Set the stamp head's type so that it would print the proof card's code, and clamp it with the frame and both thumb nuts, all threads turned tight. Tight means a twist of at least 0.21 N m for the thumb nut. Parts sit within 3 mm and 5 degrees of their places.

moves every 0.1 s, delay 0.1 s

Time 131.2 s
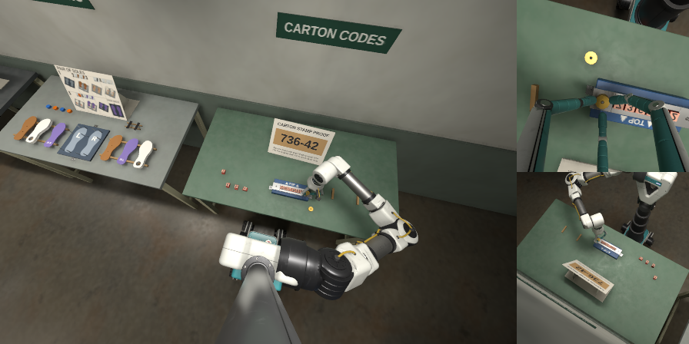C568 R567761325500600500412500548027t500480698i517510699m483509699e630692263

R503495482501456499500t500495501m495503501
R503498482501451499500t500498501
R503499483501450499500
R503499485501449498500m500501500
R502499485500449498500
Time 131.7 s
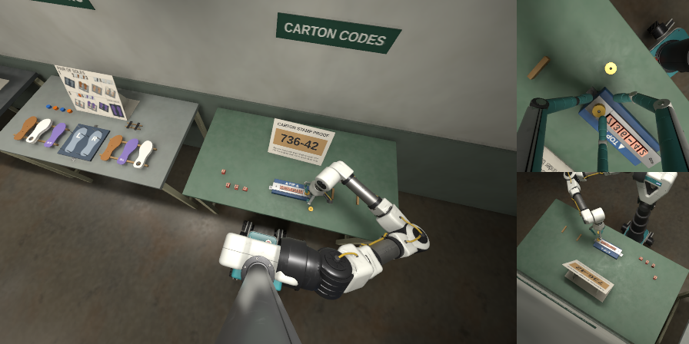C568 R569760318501600502401501487041t500473699i523514699m476513700e634687258

R502499487500449498500
R501500487499449498500
R502500487499450498500
R502501487499450498500
R502502487499449499500e507487487
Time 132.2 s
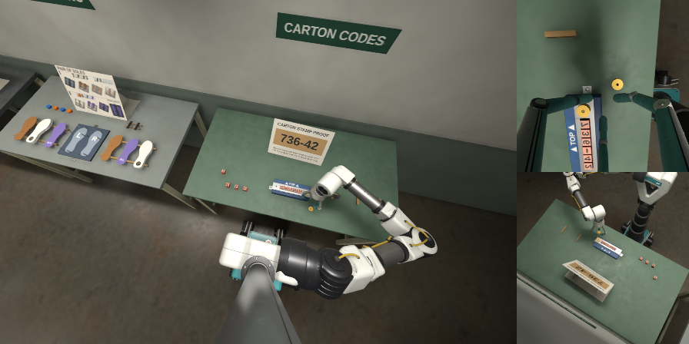C568 R571760313502600503433503425041t500473699i523514699m477514700e636683254

R501503487499449499500e506487489
R502504488499449499500
R501505489499449499500
R501506489499449499500
R501508490499449499500
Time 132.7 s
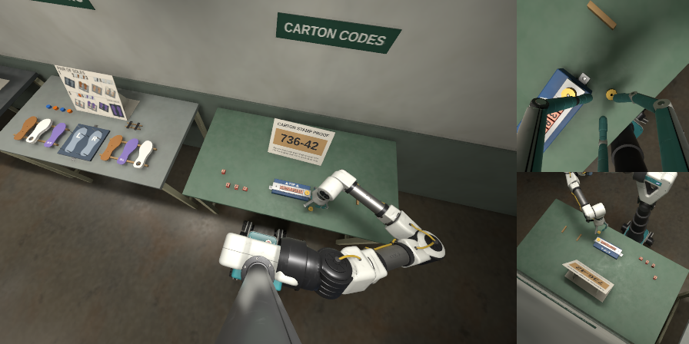C568 R572762309501600502499502400041t500473699i523514699m477514700e638679251

R501510492499449499500
R501512493499450499500
R501514494498450500500
R500515495498451500500
R499516497498456500500
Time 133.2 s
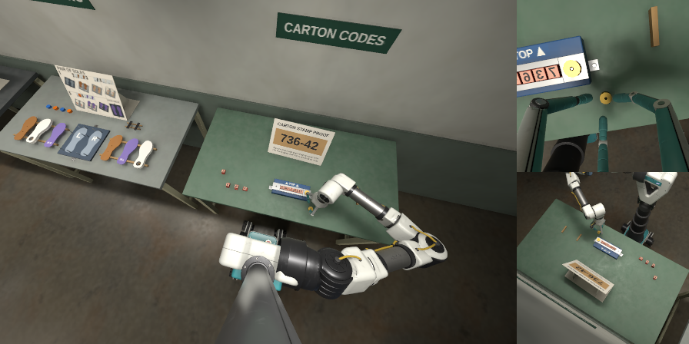C568 R572767306501600501564500424041t500473699i523514699m477514700e638678249

R499516498499464500500
R499511499500477500500
R499506499500488500500
hold
hold
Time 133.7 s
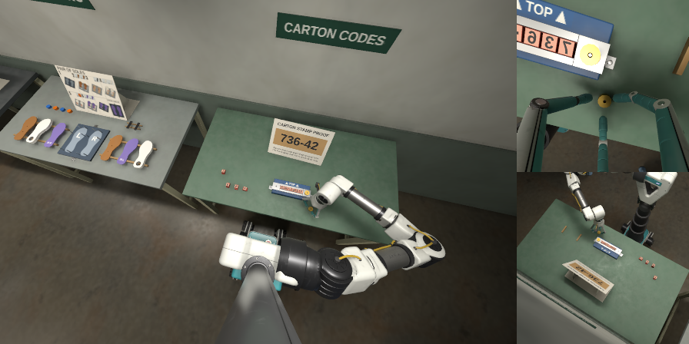C568 R572772305500600500589500455041t500473699i523514699m477514700e638680249

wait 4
R498499500
hold
hold
hold
R501506498
R504512497
R504515496
